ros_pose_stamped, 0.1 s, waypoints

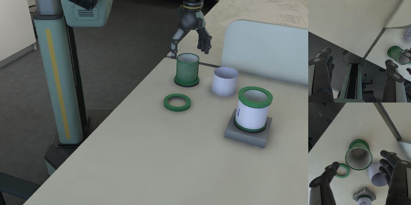R 430 -296 125, 0 0 -100, 89 45 0, 102, tips 0 -61 145, 23 59 147, 0 59 147, -23 58 147. L 483 -47 235, 0 0 -100, 0 -100 0, 126, tips 0 76 145, 23 -74 147, 0 -74 147, -23 -74 147. Camera 306 -1345 622, 0 82 -57, 100 0 0
right_pose: {position: {x: 0.4302, y: -0.2957, z: 0.1246}, orientation: {x: -0.523, y: -0.852, z: 0.001, w: 0.002}}
right_gripper: {position: 0.1023}
right_thumb: {thumb_x: 0.0000, thumb_y: -0.0611, thumb_z: 0.1450}
right_index: {index_x: 0.0230, index_y: 0.0585, index_z: 0.1469}
right_middle: {middle_x: 0.0000, middle_y: 0.0589, middle_z: 0.1469}
right_ring: {ring_x: -0.0230, ring_y: 0.0583, ring_z: 0.1467}
left_pose: {position: {x: 0.4831, y: -0.0470, z: 0.2349}, orientation: {x: -1.000, y: 0.000, z: 0.001, w: 0.001}}
left_gripper: {position: 0.1261}
left_thumb: {thumb_x: 0.0000, thumb_y: 0.0757, thumb_z: 0.1449}
left_index: {index_x: 0.0230, index_y: -0.0740, index_z: 0.1466}
left_middle: {middle_x: 0.0000, middle_y: -0.0740, middle_z: 0.1466}
left_ring: {ring_x: -0.0230, ring_y: -0.0740, ring_z: 0.1465}

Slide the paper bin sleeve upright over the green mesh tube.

right_pose: {position: {x: 0.4301, y: -0.2960, z: 0.1377}, orientation: {x: -0.520, y: -0.854, z: -0.001, w: -0.002}}
right_thumb: {thumb_x: 0.0000, thumb_y: -0.0612, thumb_z: 0.1449}
right_index: {index_x: 0.0230, index_y: 0.0589, index_z: 0.1468}
right_middle: {middle_x: 0.0000, middle_y: 0.0601, middle_z: 0.1468}
right_ring: {ring_x: -0.0230, ring_y: 0.0587, ring_z: 0.1466}
left_pose: {position: {x: 0.4835, y: -0.0473, z: 0.2347}, orientation: {x: -1.000, y: 0.000, z: 0.001, w: 0.001}}
